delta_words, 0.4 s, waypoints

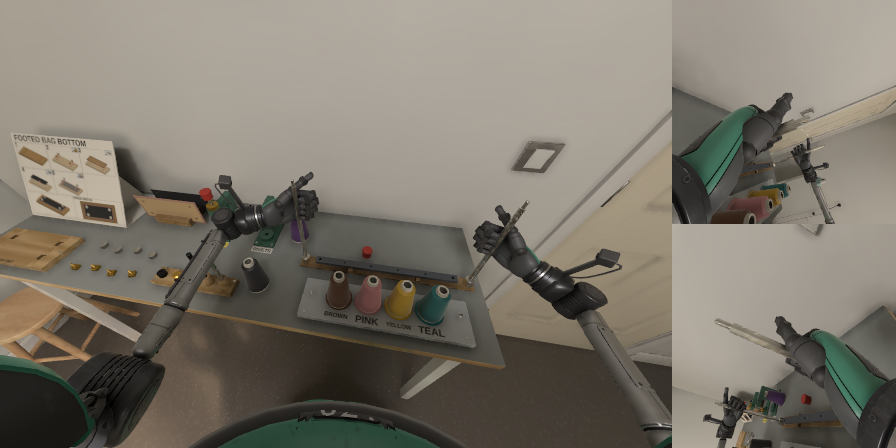R 325 386 360, -95 -18 26, 24 10 97, 0, tips 65 95 79, 22 49 70, 5 49 67, -12 47 64, -29 45 60. L -40 338 402, 91 -18 -37, -39 -12 -91, 0, tips 64 -96 79, 22 -49 69, 5 -49 67, -12 -47 63, -29 -45 60. Base. Head 4 44. Camera 596, 0 71 71, 100 0 0

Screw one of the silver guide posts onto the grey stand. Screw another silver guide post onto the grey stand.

R up 3 tipaway 0t498501500i500500497m500500497r500500497l500500499 L up 4 away 1 tipaway 0t500500500i500499498m500500497r500500497l500500499 B500500500
